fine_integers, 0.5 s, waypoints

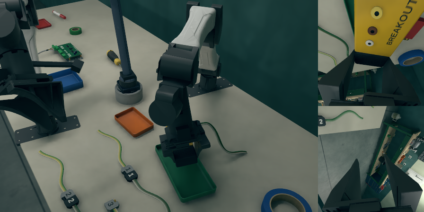R 356 -273 255, 75 4 -66, 54 54 65, 52. L 416 5 90, 37 5 -93, 28 95 16, 56. Camera 869 -274 654, -72 33 -61, 41 91 1
35571,-27265,25461,11109,20762,5534,5196,41562,528,9002,4322,27329,1548,5562

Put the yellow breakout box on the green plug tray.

35568,-27253,25467,11107,20765,5547,5194,43958,874,6119,1161,27697,1124,4561
